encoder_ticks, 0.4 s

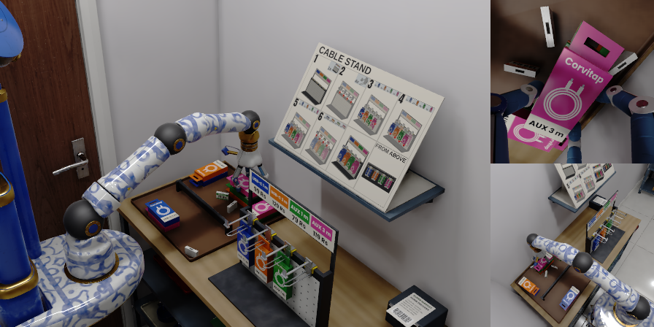R joints -3 58 2 49 -3 73 5, 687 47 74, 1 0 -100, 100 1 1, 64, tips 0 -47 146, 29 21 145, -29 21 145. Torso joints 477. Base. Camera -404 -1342 1290, 51 67 -54, 79 -61 0
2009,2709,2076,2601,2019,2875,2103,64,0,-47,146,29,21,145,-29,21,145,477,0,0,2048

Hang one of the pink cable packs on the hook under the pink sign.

2007,2692,2076,2553,2020,2940,2103,48,0,-32,144,28,10,145,-28,10,144,477,0,0,2048
